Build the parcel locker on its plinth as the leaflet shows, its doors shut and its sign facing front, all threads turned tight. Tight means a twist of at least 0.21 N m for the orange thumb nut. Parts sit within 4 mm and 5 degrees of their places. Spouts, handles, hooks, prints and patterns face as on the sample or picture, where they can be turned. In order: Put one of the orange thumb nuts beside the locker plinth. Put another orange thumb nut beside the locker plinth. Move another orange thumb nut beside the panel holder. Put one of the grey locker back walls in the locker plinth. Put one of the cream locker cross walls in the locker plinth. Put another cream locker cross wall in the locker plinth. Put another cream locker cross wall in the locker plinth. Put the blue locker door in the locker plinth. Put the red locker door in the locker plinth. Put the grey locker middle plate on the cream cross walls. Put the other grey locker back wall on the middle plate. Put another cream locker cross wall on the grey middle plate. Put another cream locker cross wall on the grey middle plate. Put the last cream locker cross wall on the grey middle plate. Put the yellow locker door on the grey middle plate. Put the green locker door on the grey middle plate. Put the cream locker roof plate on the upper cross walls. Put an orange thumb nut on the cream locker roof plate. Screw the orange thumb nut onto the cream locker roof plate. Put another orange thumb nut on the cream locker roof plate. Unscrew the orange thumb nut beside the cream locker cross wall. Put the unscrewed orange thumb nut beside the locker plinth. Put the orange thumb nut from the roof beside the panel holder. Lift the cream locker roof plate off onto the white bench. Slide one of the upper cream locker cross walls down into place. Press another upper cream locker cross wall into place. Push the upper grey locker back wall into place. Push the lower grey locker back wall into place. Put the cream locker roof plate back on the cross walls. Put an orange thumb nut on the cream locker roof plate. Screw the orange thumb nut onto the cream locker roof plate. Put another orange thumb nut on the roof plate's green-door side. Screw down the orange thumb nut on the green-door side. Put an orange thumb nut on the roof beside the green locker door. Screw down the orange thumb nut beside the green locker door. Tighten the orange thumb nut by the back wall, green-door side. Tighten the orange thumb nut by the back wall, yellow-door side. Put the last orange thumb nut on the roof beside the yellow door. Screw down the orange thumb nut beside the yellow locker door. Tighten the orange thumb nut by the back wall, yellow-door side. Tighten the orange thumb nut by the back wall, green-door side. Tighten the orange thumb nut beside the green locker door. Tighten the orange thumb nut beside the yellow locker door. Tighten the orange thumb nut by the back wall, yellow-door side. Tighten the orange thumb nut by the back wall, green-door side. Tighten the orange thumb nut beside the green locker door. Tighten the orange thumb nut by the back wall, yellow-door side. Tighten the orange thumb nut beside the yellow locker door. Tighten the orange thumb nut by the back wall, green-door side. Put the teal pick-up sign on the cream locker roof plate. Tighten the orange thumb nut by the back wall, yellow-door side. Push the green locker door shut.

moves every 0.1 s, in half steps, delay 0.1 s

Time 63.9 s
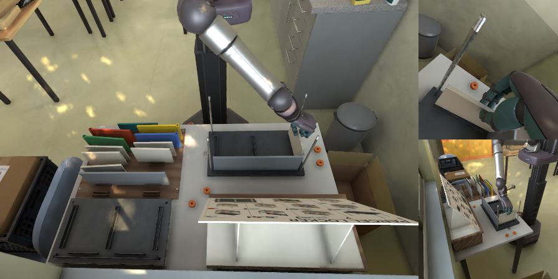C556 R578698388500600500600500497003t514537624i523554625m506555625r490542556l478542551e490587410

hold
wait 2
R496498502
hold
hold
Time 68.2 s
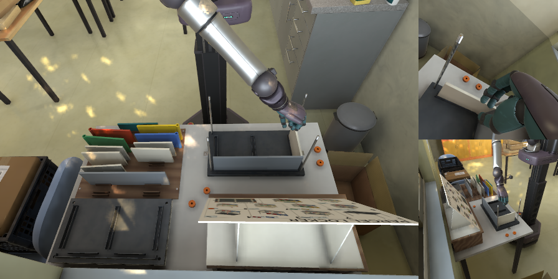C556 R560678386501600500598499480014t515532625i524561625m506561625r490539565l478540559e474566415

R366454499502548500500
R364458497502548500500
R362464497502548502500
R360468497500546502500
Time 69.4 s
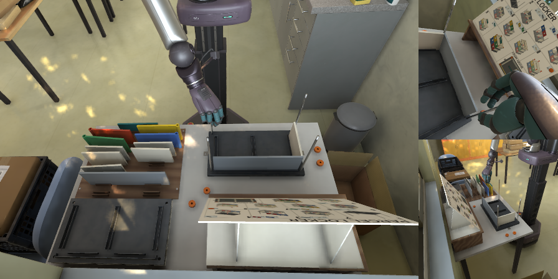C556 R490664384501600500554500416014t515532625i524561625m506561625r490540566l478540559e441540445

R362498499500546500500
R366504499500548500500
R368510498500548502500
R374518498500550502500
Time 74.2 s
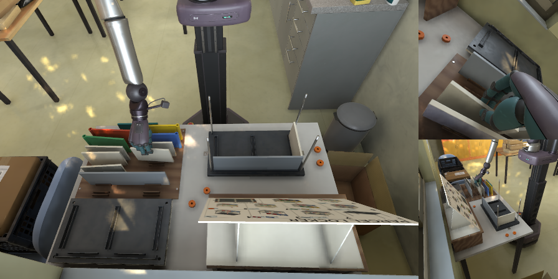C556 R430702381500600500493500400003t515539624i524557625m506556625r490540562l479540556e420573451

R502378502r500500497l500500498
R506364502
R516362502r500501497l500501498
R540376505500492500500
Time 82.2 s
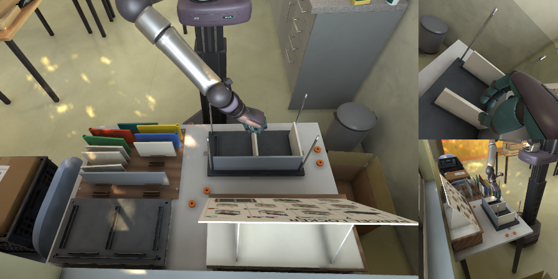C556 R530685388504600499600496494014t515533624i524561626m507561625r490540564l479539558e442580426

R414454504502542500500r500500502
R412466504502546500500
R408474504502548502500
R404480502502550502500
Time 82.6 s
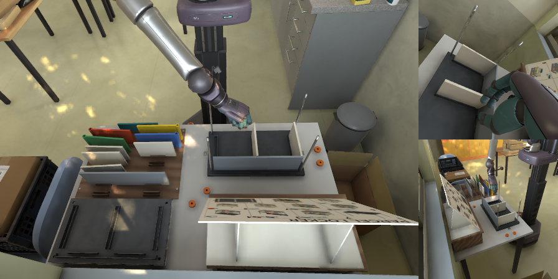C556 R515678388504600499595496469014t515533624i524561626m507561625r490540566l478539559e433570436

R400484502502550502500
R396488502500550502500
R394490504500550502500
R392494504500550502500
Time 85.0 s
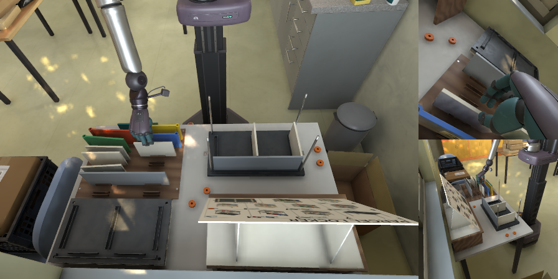C556 R432699389500600500497500400014t515533624i524561626m507561625r490540566l478539559e417570458

hold
hold
hold
R504498502
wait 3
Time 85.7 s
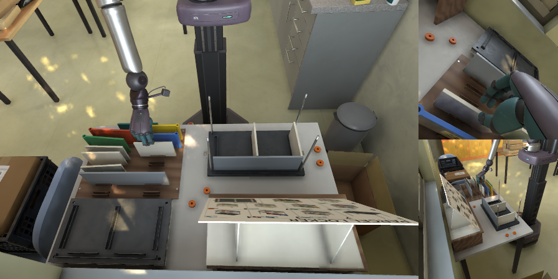C556 R432699389500600500497500400014t515533624i524561626m507561625r490540566l478539559e417570457

R502510502
R504522502
R504528502
R502528500
R502526500
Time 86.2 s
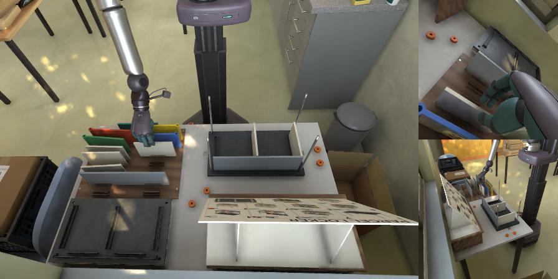C556 R432702389500600500497500400014t515533624i524561626m507561625r490540566l478539559e416573457

R502524502
hold
hold
hold
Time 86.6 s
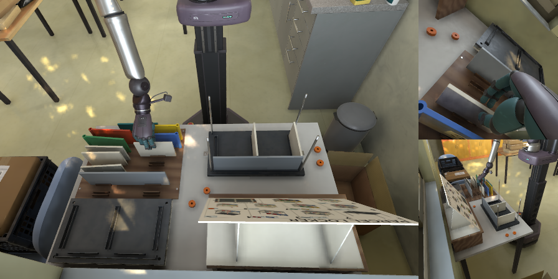C556 R432706389500600500497500400014t515533624i524561626m507561625r490540566l478539559e416577456

R502500502
hold
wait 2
Rt500505500i500494500m499495500
hold
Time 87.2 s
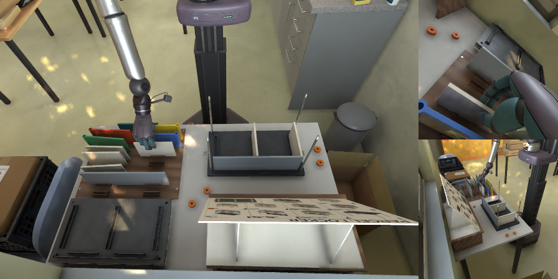C556 R432706389500600500497500400012t515533624i524560626m507560625r490540566l478539559e416577456

Rt500505500i500494500m500495500
Rt500503500i500493500m500495500
Rt500503499i499497499m500499499
Rt501508497i499496498m500497498r500500499l501501499
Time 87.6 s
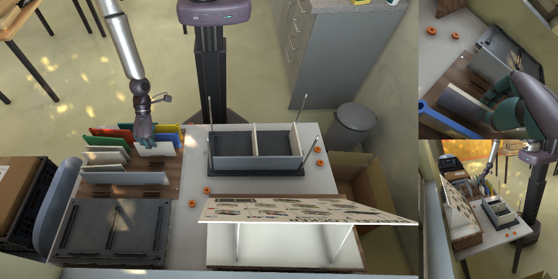C556 R432706389500600500497500400005t515535625i525555627m506555626r490540566l478539559e416577456

Rt502514495i498495497m500496497r500500497l501501497
Rt502514495m500495497
R500494502i498493497m499494497r500500497
R500472502r500500497l500500498
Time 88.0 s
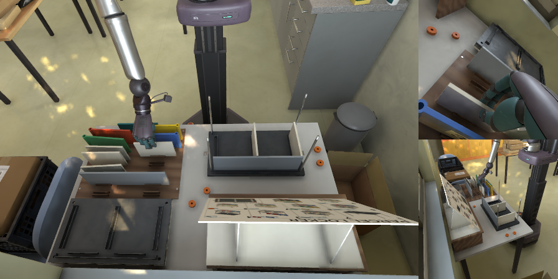C556 R432706389500600500497500400003t515537624i524555626m507556625r490540563l479540556e416577456

R502442502l500500498
R506408500r500500497l500501498
R516386502502500500500
R534384503502498500500r500501497l500501498
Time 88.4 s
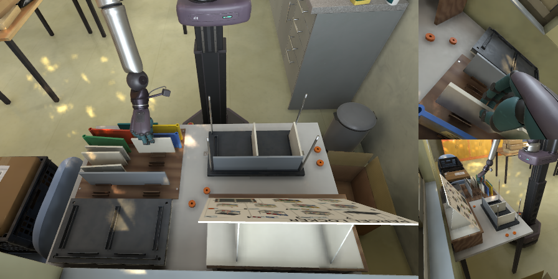C556 R432696389500600500497500400003t515538624i524555626m506556625r490540560l479540554e417570457

R554396503502492500500
R558426503500478500500
R554452503500466500500r500501498l500501498
R548472505500456498500
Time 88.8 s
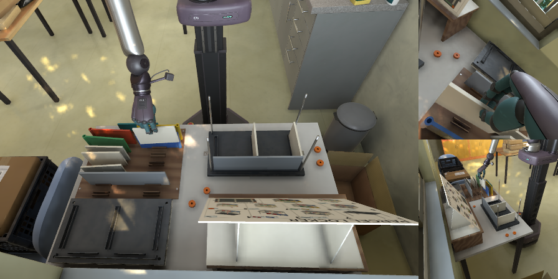C556 R442680389500600500507500400003t515538624i524555626m506556625r490541558l478541552e423551458

R546480505500452498500
R550484503500452498500r500501499
R552488503500452500500
R556490503498452500500
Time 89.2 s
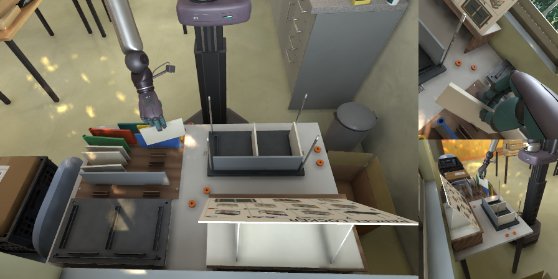C556 R448677390500600501531501405003t515538624i524555626m506556625r490542556l478542551e420553463

R560494503498452500500
R562496503500452500500
R564500503500452500500e490536494
R566502503500452500500e492536488
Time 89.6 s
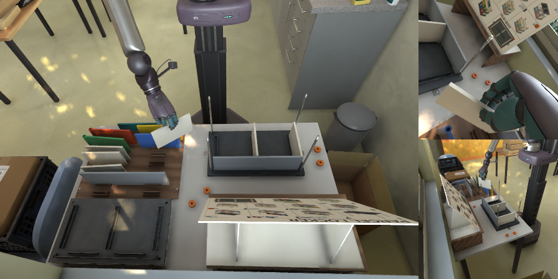C556 R460676390500600500559501419003t515538624i524555626m506556625r490542556l478542551e416560465

R568504503500452498500e494538484
R568504503500452498500
R568506505500452500500
R568506505500452500500
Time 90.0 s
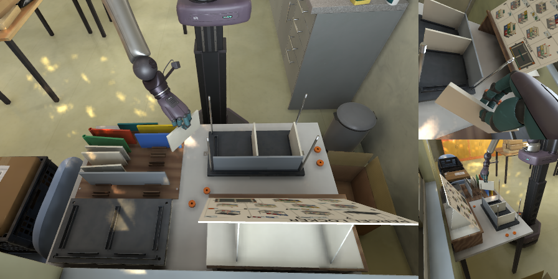C556 R471678390500600500579500439003t515538624i524555626m506556625r490542556l478542551e415567462

R566508503500452500500
R564510503500452498500
R564510503500452498500
R562512505500452500500
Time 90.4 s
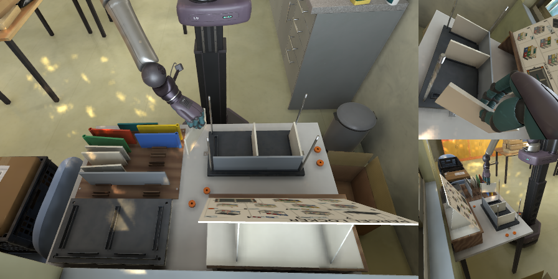C556 R482679391500600500593500463003t515538624i524555626m506556625r490542556l478542551e417573456

R560514505500452500500
R558518503498454500500
R554526503500458500500
R548548503500470500500
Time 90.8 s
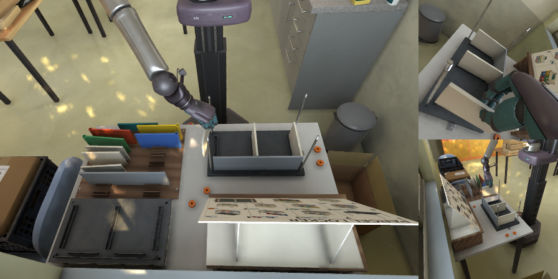C556 R491683391500600500599500490003t515538624i524555626m506556625r490542556l478542551e421580448

R538570503
R524580504
R512570504
R504544504
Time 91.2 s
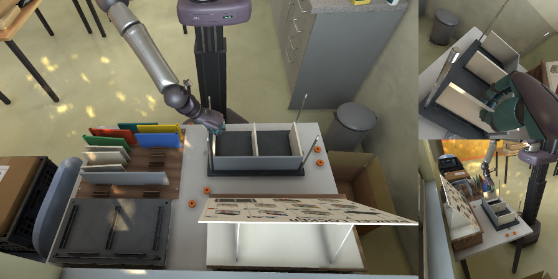C556 R496695391500600501600500497003t515538624i524555626m506556625r490542556l478542551e425589442

R500520502t501512496m500494498r499501500
R500506502
hold
hold
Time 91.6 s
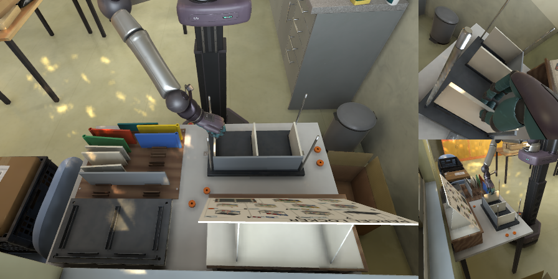C556 R496697391500600500600500497003t515537624i524555626m506556625r490543556l478542551e425591442

hold
hold
R500500496496500498500
R498502492492502496500
R498504490492502494500
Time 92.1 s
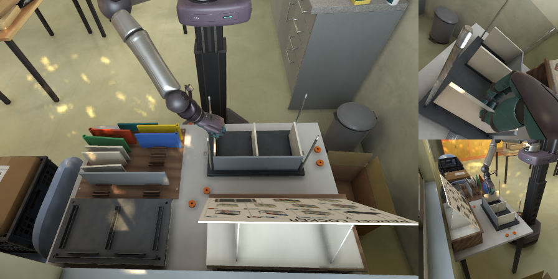C556 R496698390501600499600499496003t515537624i524555626m506556625r489543556l478542551e425592443

R498504492492500496500
R500506496
R500508500
R502512502
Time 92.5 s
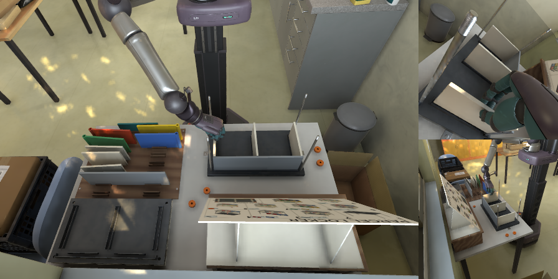C556 R496699389503600495600497496003t515537624i524555626m506556625r489543556l478542551e424595444

R502514502
R502516502
R500518502
hold
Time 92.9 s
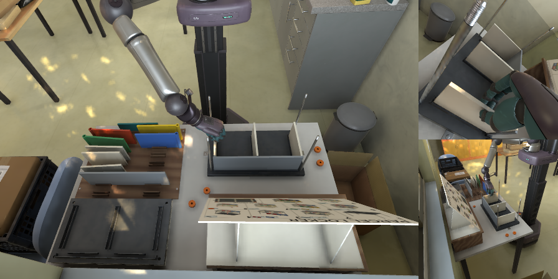C556 R496702389503600495600497497003t515537624i524555626m506556625r489543556l478542551e424597444

hold
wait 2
Rt500506498i500496499m500497498
Rt500501500i500499500m500499500
Rt500498500i500502500m500502500
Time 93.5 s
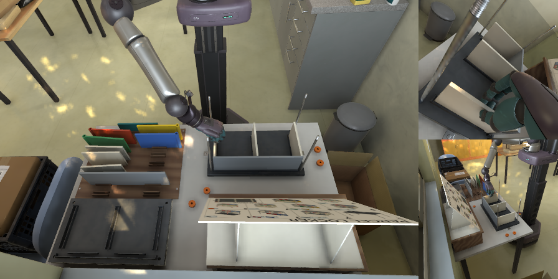C556 R496703389503600495600497496004t515537624i524556626m507556625r489543556l478542551e424597444

Rt500496500i500504500m500504500
Ri500504500m500504500
R500500502i500504500m500504500
Rr500500503l500499501
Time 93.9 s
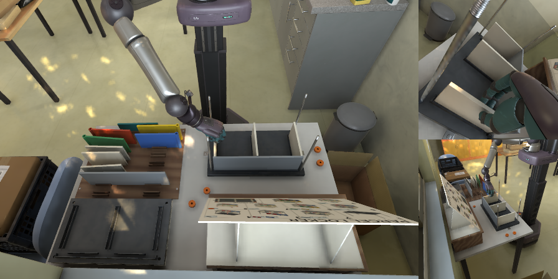C556 R496703389503600495600497496011t515534624i524559626m507559625r489543556l478542551e424597444

Rr500499504l501498505
R500484502r500498507l500498504
R500458502l501498506e490478510
R486436504500506500500r500500503e480460522
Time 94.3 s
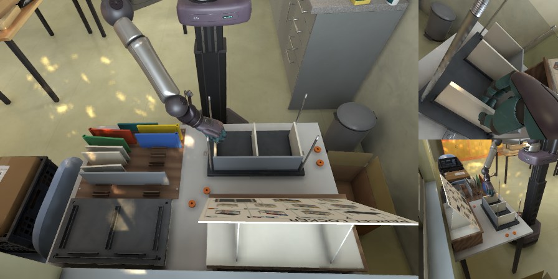C556 R496702389503600495600497497014t515533624i524561626m507561626r490541562l478540555e424596444

R464432509500514500500r500500502l501500504
R448444513502526498500r500500502
R442462513502538498500r500499502
R442478513502546498500
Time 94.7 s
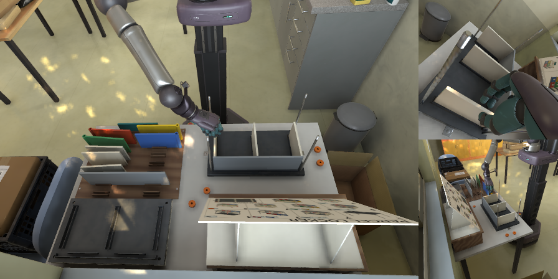C556 R490691390503600495599497487014t515533624i524561626m507562626r490541565l479539559e418588451

R442488513502548500500
R442492513502550500500
R438494513502550500500
R438496513502552500500
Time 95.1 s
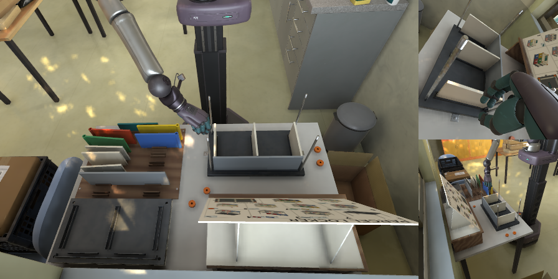C556 R480689392502600496592497460014t515533624i524561626m507561626r490540566l479539560e414582459

R436498515502550500500
R434502515502550500500
R432502515502550500500
R432504515502550500500
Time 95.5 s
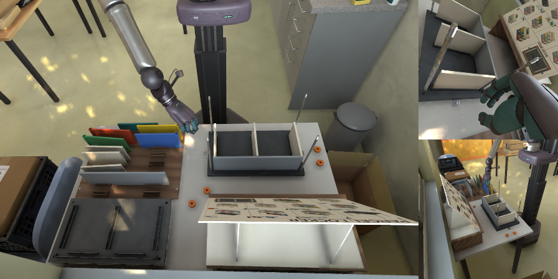C556 R469689394501600497576497435014t515533624i524561626m507561626r490540566l479539560e412576465

R432504515502550500500
R434506515502550500500
R434506515502552500500
R434506515502552502500
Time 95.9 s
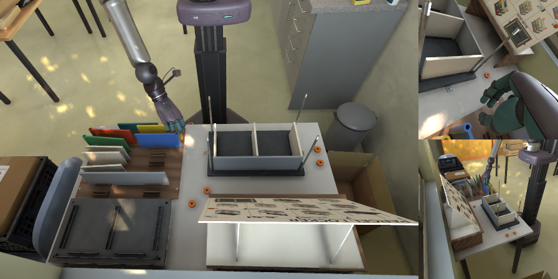C556 R458690396501600498553498416014t515533624i524561626m507561626r490540566l479539560e412571468

R434508513502552502500
R438510513502550502500
R440512513500550500500
R444514513500550500500
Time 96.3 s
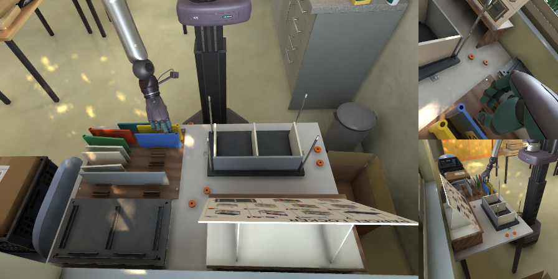C556 R446692398500600499526499403014t515533624i524561626m507561626r490540566l479539560e413567467

R446516513502550500500
R450524511502540500500
R456534509502524502500
R466534509
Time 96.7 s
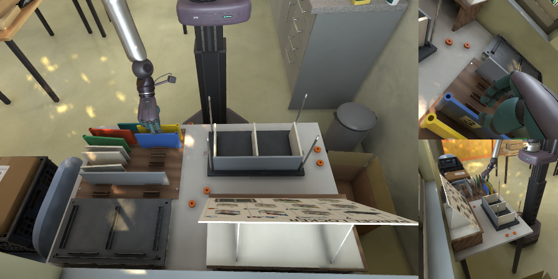C556 R437695400501600500499500400014t515533624i524561626m507561626r490540566l479539560e414567465

R480524508
hold
R500502502
hold
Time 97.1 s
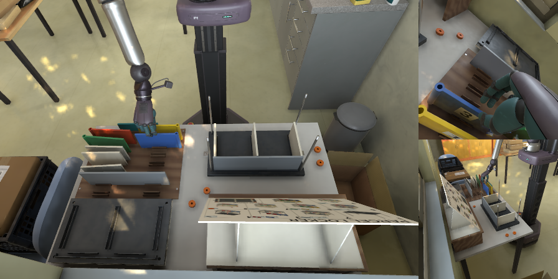C556 R433699401500600500497500400014t515533624i524561626m507561626r490540566l479539560e413570466

hold
R502498502
R502500502
R504508502498502500500
R504518502
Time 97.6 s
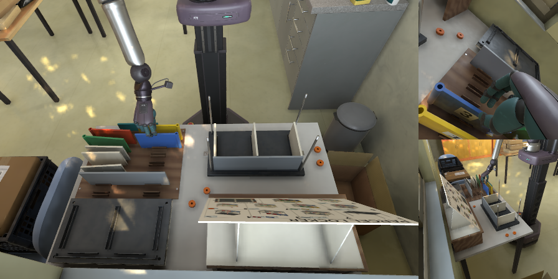C556 R433700401500600500497500400014t515533624i524561626m507561626r490540566l479539560e413571466

R504524502
R502526502e494532502
R502526502e494530504
R502522502e494530506
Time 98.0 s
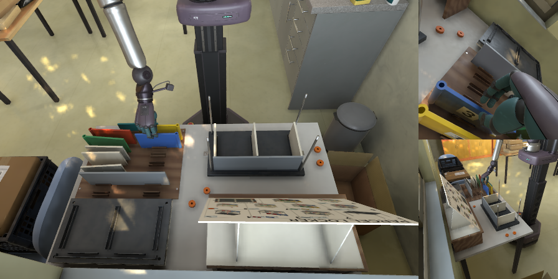C556 R434704401500600500496500400014t515533624i524561626m507561626r490540566l479539560e412575466

R502514502e498518500
hold
hold
hold
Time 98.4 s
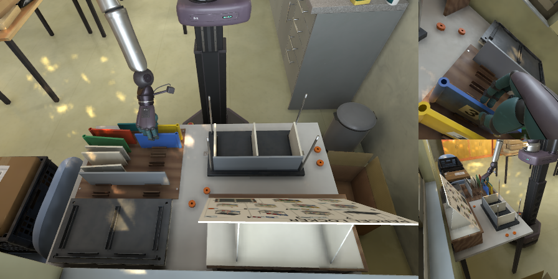C556 R434706401500600500496500400014t515533624i524561626m507561626r490540566l479539560e411578466

Rt500505500i500494500m500494500
hold
Ri500493500m500494500
Ri500493499m500494499
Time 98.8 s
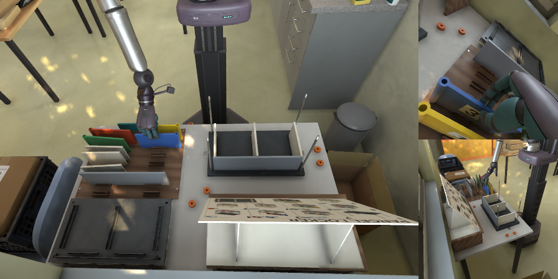C556 R434706401500600500496500400006t515536625i524556626m507556626r490540566l479539560e411578466

Rt501503499i499497499m500498499
Rt501509497i499497498m499497498r500500498l500500498
Rt502515495i498496498m499496497r500500497
Ri498494497m499495497l501500497
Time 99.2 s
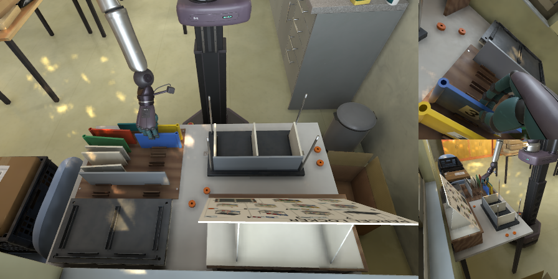C556 R434706401500600500496500400004t515536624i524555626m506555625r490540565l478539559e411578466

R502494500m500494497r500500497
R502472500i499493497r500500497l501501498
R502444502i499493498l501501498
R502410502r500500497l500500498
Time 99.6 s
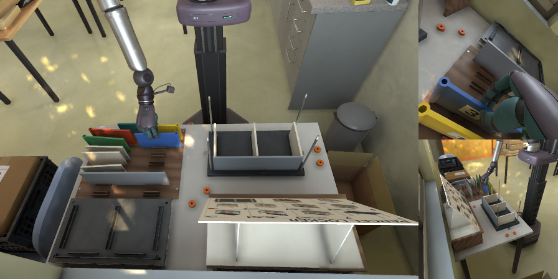C556 R434703400500600500496500400003t515537624i524555625m507555625r490540561l479540556e412574466

R506386502t501513496l500500498
R512370502
R520364502r500501498l500501498
R532364505
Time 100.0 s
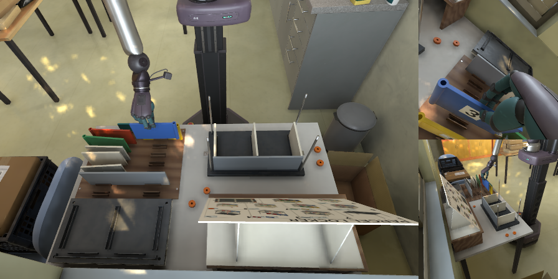C556 R435683401500600499496499400003t515537624i524555626m507555625r490540559l478540553e417554468

R544368507
R558374507r500501498l500501498
R570382509
R584392510500500498500
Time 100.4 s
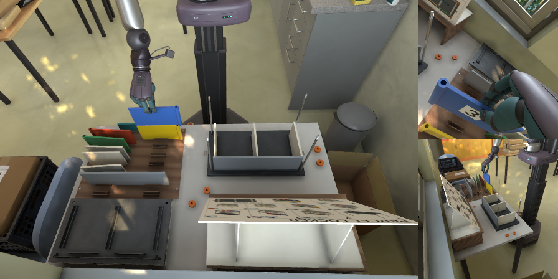C556 R443661401500600499496499400003t515537624i524555626m507555625r490542556l478542551e430533471

R596404510500500496500r500502499
R606416512500500494500
R616428512500500494500
R622440514500498494500e592440502
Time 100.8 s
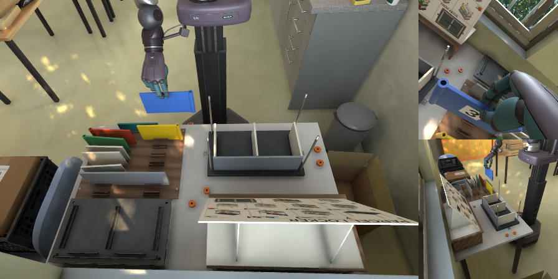C556 R460646403502600499496499400003t515537624i524555626m507555625r490543555l478542551e446518472

R628450514500498494500e594448498
R630460514500500494500e594458492
R632470514500500494500
R634478515500500494500
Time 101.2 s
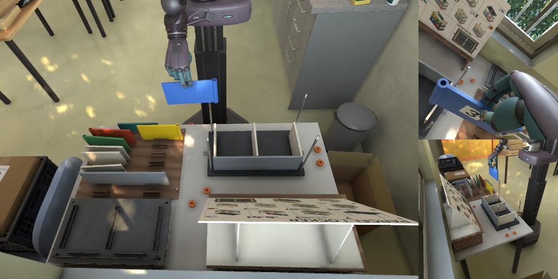C556 R482639405505600499496499400003t515537624i524555626m507555625r490543555l478542551e462510471

R634484515
R632488514500500496500
R634490515500500494500
R632492514
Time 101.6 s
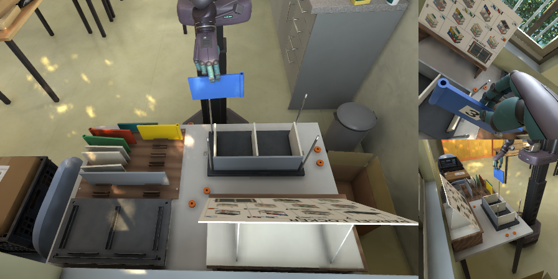C556 R505637407508600499496500400003t515537624i524555626m507555625r490543555l478542551e478507468

R632492514500498494500e566500479
R630494514e558506475
R628496514500500494500
R626500516
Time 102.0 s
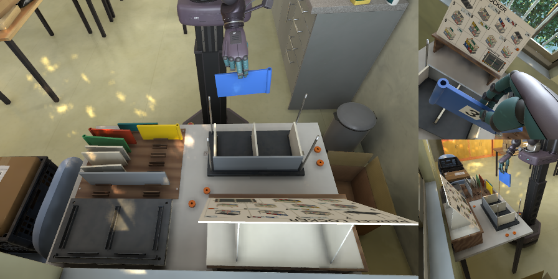C556 R527636409510599499497500400003t515537624i524555626m507555625r490543555l478542551e489507464

R624502514500500494500
R622506514
R614512514500500496500
R594520512500500496500
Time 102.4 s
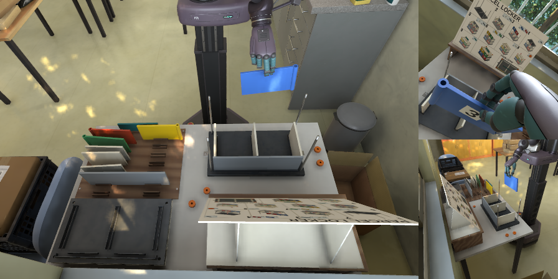C556 R548637411513599500496500400003t515537624i524555626m507555625r490543555l478542551e498511456

R568526509
R538520507
hold
R502502504
